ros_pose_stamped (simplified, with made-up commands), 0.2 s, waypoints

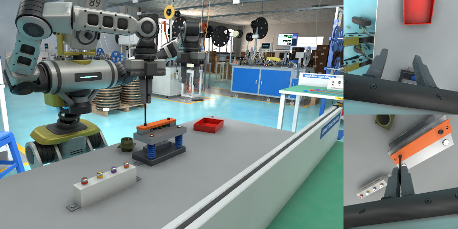R 460 -22 998, 0 0 -100, 33 94 0, 5. L 375 310 1022, 0 0 -100, 100 0 0, 50. Base. Camera 1033 -564 1143, -63 74 -24, 75 66 2
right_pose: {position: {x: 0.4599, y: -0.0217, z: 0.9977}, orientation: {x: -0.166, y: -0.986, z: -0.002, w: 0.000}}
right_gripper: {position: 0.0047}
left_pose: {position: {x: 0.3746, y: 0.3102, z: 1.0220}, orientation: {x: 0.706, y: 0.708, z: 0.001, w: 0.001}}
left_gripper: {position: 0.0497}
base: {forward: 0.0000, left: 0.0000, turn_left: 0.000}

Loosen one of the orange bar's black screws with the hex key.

right_pose: {position: {x: 0.4586, y: -0.0234, z: 0.9975}, orientation: {x: -0.418, y: -0.908, z: 0.001, w: 0.000}}
right_gripper: {position: 0.0000}
base: {forward: 0.0001, left: 0.0000, turn_left: 0.000}
